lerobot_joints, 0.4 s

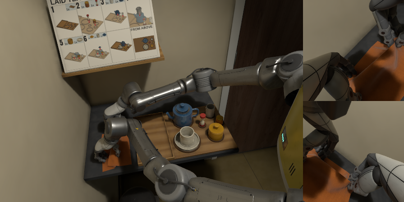R joints 50 36 -47 74 48 -48 16, 821 -197 941, 11 5 -99, 89 43 13, 0, tips 17 43 135, 26 53 135, 6 54 136, -11 51 131. L joints 66 0 -56 42 29 -71 66, 786 -59 905, -15 -3 -99, -97 -18 16, 49, tips 13 -18 134, 25 -83 135, 6 -83 135, -11 -83 131. Torso joints 813. Base. Camera 368 418 1744, 26 -70 -67, -96 -25 -11
{"right_j1.pos": 50.5, "right_j2.pos": 35.9, "right_j3.pos": -46.8, "right_j4.pos": 74.4, "right_j5.pos": 48.0, "right_j6.pos": -48.2, "right_j7.pos": 16.0, "right_grip.pos": 0, "right_thumb_x.pos": 17.3, "right_thumb_y.pos": 43.3, "right_thumb_z.pos": 134.6, "right_index_x.pos": 25.8, "right_index_y.pos": 52.6, "right_index_z.pos": 135.2, "right_middle_x.pos": 6.3, "right_middle_y.pos": 54.0, "right_middle_z.pos": 135.9, "right_ring_x.pos": -11.1, "right_ring_y.pos": 51.4, "right_ring_z.pos": 131.4, "left_j1.pos": 66.3, "left_j2.pos": -0.4, "left_j3.pos": -55.7, "left_j4.pos": 42.0, "left_j5.pos": 29.3, "left_j6.pos": -71.0, "left_j7.pos": 65.6, "left_grip.pos": 47, "left_thumb_x.pos": 13.2, "left_thumb_y.pos": -17.9, "left_thumb_z.pos": 133.8, "left_index_x.pos": 24.8, "left_index_y.pos": -82.7, "left_index_z.pos": 135.5, "left_middle_x.pos": 6.5, "left_middle_y.pos": -82.8, "left_middle_z.pos": 135.4, "left_ring_x.pos": -11.4, "left_ring_y.pos": -82.8, "left_ring_z.pos": 131.5, "t1.pos": 813.2, "forward.pos": 0.0, "left.pos": 0.0, "turn_left.pos": 0.0}

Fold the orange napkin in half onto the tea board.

{"right_j1.pos": 50.5, "right_j2.pos": 35.9, "right_j3.pos": -46.8, "right_j4.pos": 74.4, "right_j5.pos": 48.0, "right_j6.pos": -48.1, "right_j7.pos": 16.0, "right_grip.pos": 0, "right_thumb_x.pos": 23.8, "right_thumb_y.pos": 87.4, "right_thumb_z.pos": 108.3, "right_index_x.pos": 16.9, "right_index_y.pos": 27.5, "right_index_z.pos": 120.5, "right_middle_x.pos": 5.1, "right_middle_y.pos": 39.5, "right_middle_z.pos": 127.7, "right_ring_x.pos": -11.1, "right_ring_y.pos": 51.9, "right_ring_z.pos": 131.3, "left_j1.pos": 63.9, "left_j2.pos": 1.4, "left_j3.pos": -55.8, "left_j4.pos": 48.0, "left_j5.pos": 26.9, "left_j6.pos": -72.4, "left_j7.pos": 66.5, "left_grip.pos": 35, "left_thumb_x.pos": 14.2, "left_thumb_y.pos": -25.8, "left_thumb_z.pos": 134.5, "left_index_x.pos": 24.8, "left_index_y.pos": -75.8, "left_index_z.pos": 135.9, "left_middle_x.pos": 6.5, "left_middle_y.pos": -77.6, "left_middle_z.pos": 135.2, "left_ring_x.pos": -11.4, "left_ring_y.pos": -75.0, "left_ring_z.pos": 131.5, "t1.pos": 813.3, "forward.pos": 0.0, "left.pos": 0.0, "turn_left.pos": 0.0}
